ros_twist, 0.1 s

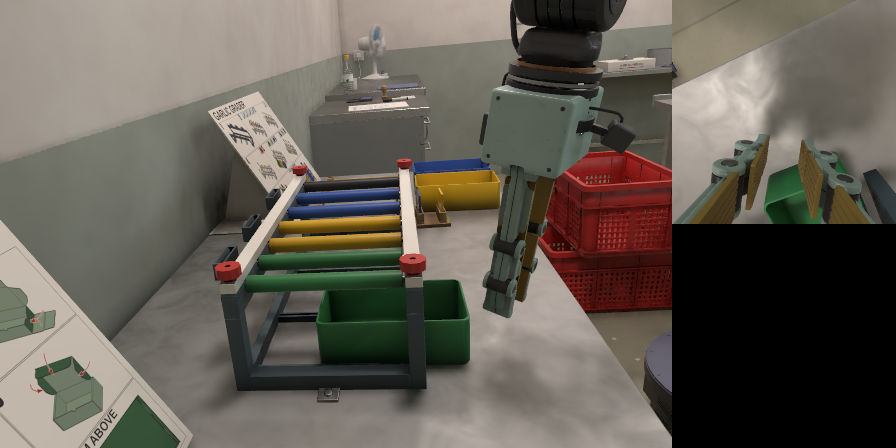R 781 704 73, 14 -8 -99, 53 85 1, 36. Base. Camera 903 1301 372, 13 -94 -32, -99 -10 -9

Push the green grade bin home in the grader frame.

twist: {linear: {x: -0.015, y: -0.009, z: -0.058}, angular: {x: -0.22, y: -0.45, z: 1.13}}
gripper: {position: 0.041}
cmd_vel: {linear: {x: 0.000, y: 0.000}, angular: {z: 0.00}}
